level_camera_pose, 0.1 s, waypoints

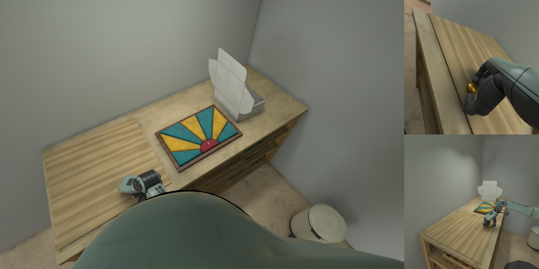R -321 864 254, 0 100 0, -95 0 30, 19, tips 22 30 129, 23 83 131, 8 52 90, -13 49 80. Base. Camera 872, 0 82 58, 100 0 0
R420716314500600500405500530019t500500500i500500500m500500500r500500500 B500500500

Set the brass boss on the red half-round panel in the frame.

R420716314500600500405500530014t500501500i501494500m500500501 B501500500
